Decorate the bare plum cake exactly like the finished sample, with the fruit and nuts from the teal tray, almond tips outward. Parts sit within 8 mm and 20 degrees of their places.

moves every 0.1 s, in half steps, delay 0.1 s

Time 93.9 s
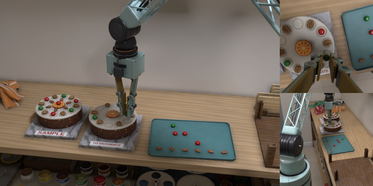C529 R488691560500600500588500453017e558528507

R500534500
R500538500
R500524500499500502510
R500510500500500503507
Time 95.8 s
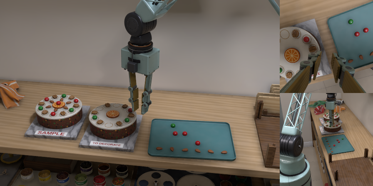C529 R504687561499600500582501443031e567520506

R605540504500518497500
R603546504500518497500
R597550505500518497500
R584550503500518497500
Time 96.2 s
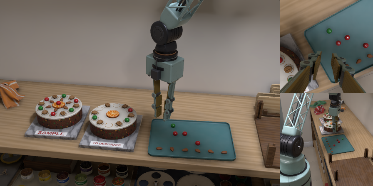C529 R526696562499600500574501432031e576517510

R560546501500514497500
R536538501500508497500
R514520500501504496500
R504508501
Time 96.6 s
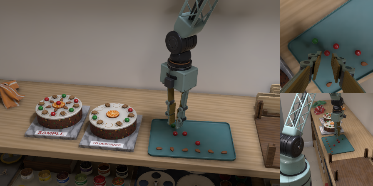C529 R537705562499600500568501426031e579519516

hold
hold
R498518499
R500534497
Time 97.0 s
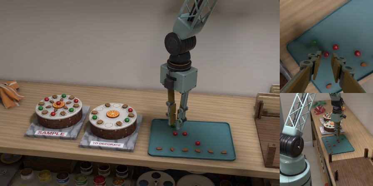C529 R537705562500600500567500426031e578520517

R500544500
R500538500
R500528500
R500518500
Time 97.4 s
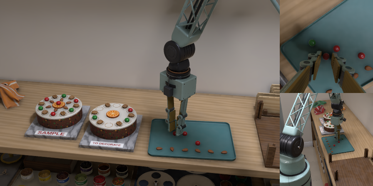C529 R537714562500600500567500426031e575525520

hold
hold
R500500500
R500500500500500500485
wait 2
